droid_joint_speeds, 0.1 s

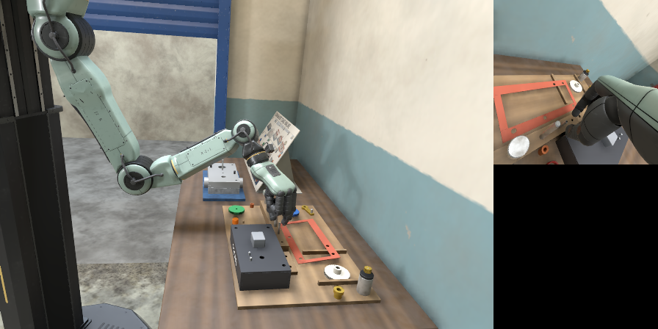R joints -18 19 102 -30 -91 41, 665 87 893, 6 -4 -100, 84 -54 7, 9, tips 19 36 149, 21 76 150, 8 53 89, -13 48 80. Torso joints 629. Base. Camera 748 -782 1343, -20 92 -32, 97 23 7

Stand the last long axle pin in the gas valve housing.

[-0.04, -0.01, -0.17, -0.04, 0.13, 0.16, 0.92, 0.000, 0.000, 0.000, 0.000, 0.000, 0.000, 0.000, 0.000, 0.000, 0.000, 0.000, 0.000, 0.000, 0.000, 0.000, 0.00]
